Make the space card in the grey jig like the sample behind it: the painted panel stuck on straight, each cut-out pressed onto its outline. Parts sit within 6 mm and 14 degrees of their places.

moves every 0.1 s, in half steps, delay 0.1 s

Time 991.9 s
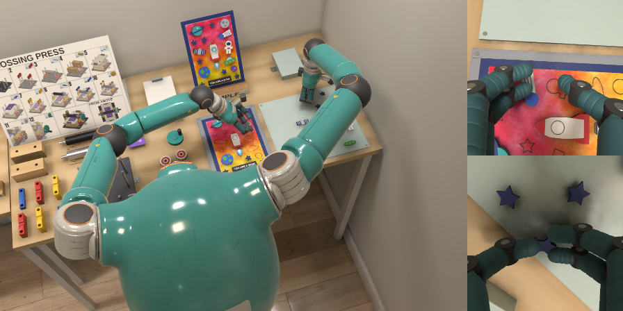C558 R555842523500600500466500406006t500487629i512510630m488510630e572754455 L502830489555582516528500404026t500522645i512479646m488479647e408776437

R457452479500506500500t500502500 L434494481
R431462469500508500500e506466497 L420492476e414508487
R415478463500508500500e497474503 L414492476
R407494459497508500500t500503499m500499500e490488508 L415492474
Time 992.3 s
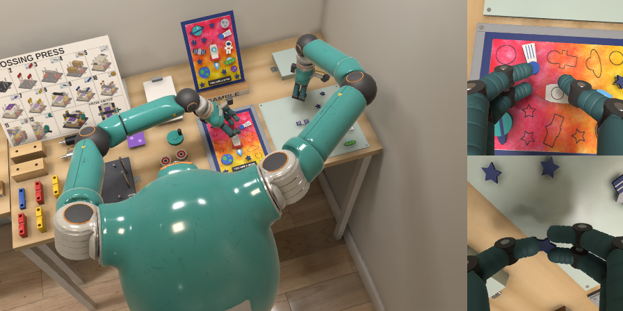C558 R546833519500600501462501408006t500486629i512510630m488509630e575748454 L489829485555582516528500404026t500522645i512479646m488479647e394776435

R406502458499508501500e485496511 L415490474
R406502458499508501500e481498515 L414490473
R406500458499508501500m500498499e475500518 L412488474
R404504456497508500500e469506523 L415496474
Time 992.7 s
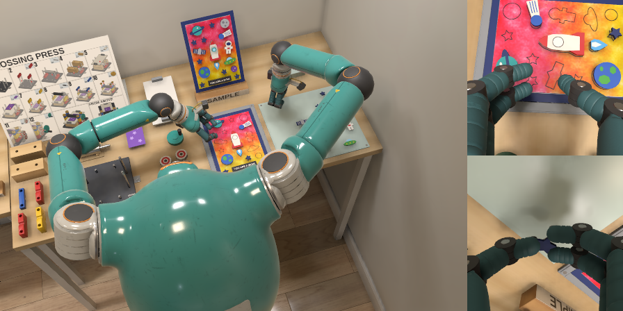C558 R527832510500600501456501410006t500487630i512510630m488510631e572745456 L471826479555582517528501404026t500522645i512479646m488479647e375776429

R403500461500508500500e464504524 L435490482
R406504458500508500500e460508526 L454498485
R407508459499508501500e457510526 L477500493
R406508461499508501500
